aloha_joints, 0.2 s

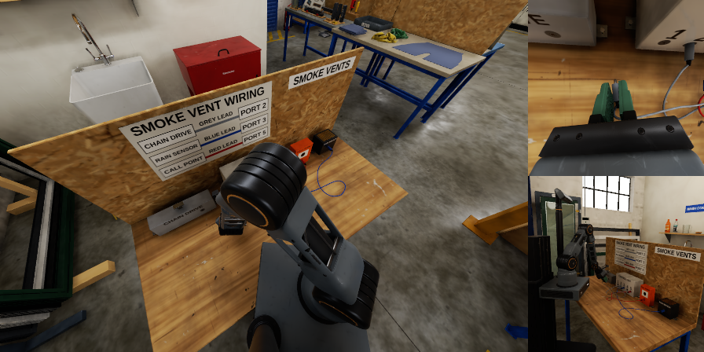R joints -65 34 131 55 -25 136, 296 346 69, 51 27 -81, 71 -67 22, 12. Torso joints 537. Base. Head 6 54. Camera 12 174 755, 58 6 -81, 10 -99 0
[-1.128, 0.600, 2.286, 0.955, -0.438, 2.381, 0.13, 0.537, 0.000, 0.000, 0.000, 0.100, 0.949]

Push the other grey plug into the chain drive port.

[-1.264, 0.689, 2.229, 0.901, -0.631, 2.642, 0.00, 0.537, 0.000, 0.000, 0.000, 0.098, 0.947]
